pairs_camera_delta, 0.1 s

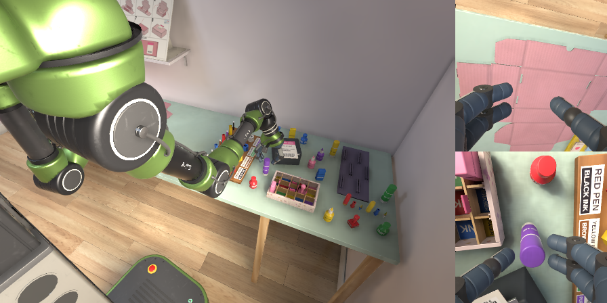R 168 34 1004, -4 72 69, -91 -31 28, 34, tips 0 -26 145, 12 25 147, -12 25 147. L -527 -139 1055, -8 53 84, -94 -32 12, 39, tips 0 29 145, 12 -27 146, -12 -27 146. Base. Camera 792, -1 -74 -67

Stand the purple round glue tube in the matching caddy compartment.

R: position x=+0 y=+0 z=+0 grip=-9 thumb thumb_x=+0 thumb_y=+5 thumb_z=+0 index index_x=+0 index_y=-5 index_z=+0 middle middle_x=+0 middle_y=-5 middle_z=+0 | L: position x=+0 y=+0 z=+0 rotation rx=+0.0 ry=+0.0 rz=+0.1 grip=+1 thumb thumb_x=+0 thumb_y=+0 thumb_z=+0 index index_x=+0 index_y=+0 index_z=+0 middle middle_x=+0 middle_y=+0 middle_z=+0
